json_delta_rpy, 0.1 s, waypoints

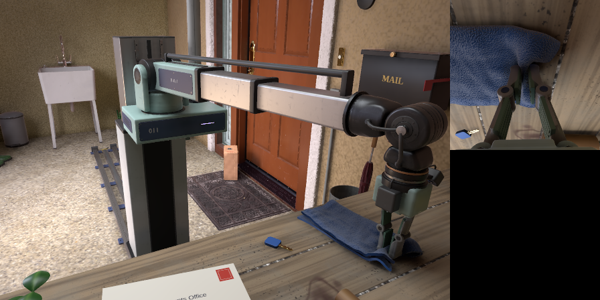R 921 153 921, 0 0 -100, 100 9 0, 9. Base. Camera 1232 -344 1291, -84 43 -34, 45 89 0

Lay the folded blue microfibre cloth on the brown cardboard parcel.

{"arm": {"position": {"x": -1.0, "y": 0.0, "z": 21.9}, "rotation": {"roll": -0.1, "pitch": 0.0, "yaw": 0.4}, "grip": 0.06}}
